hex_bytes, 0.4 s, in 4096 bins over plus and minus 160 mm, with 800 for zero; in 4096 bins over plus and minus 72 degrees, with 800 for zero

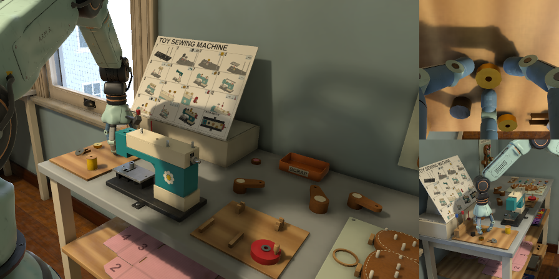R -270 421 955, 0 100 0, -91 0 -40, 35, tips 0 -26 146, 22 13 146, -23 13 146. Base. Camera 435, 2 37 93, 100 -5 0

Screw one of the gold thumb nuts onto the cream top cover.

7FD7FE7D1800800800CFD8008397F67C77E57F983A7E87FB800800800
